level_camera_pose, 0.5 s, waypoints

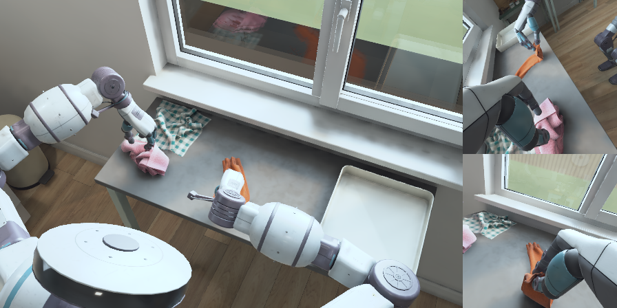R -79 1228 769, -23 94 23, 42 -11 90, 0, tips 21 42 153, 30 61 155, 6 63 153. L -361 1183 953, -23 97 8, -93 -24 29, 19, tips 21 -31 153, 23 -86 154, 9 -54 93. Base. Camera 1315, -3 80 60, 100 4 0
R480807442477594523542489590000t500500500i500500500m500500500 L410796488477597508407476529019t500500500i500500500m500500500 B500500500

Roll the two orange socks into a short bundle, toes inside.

R485812449461592490541526587000t502515495i499490496m500497498 Lt500500499m499500500
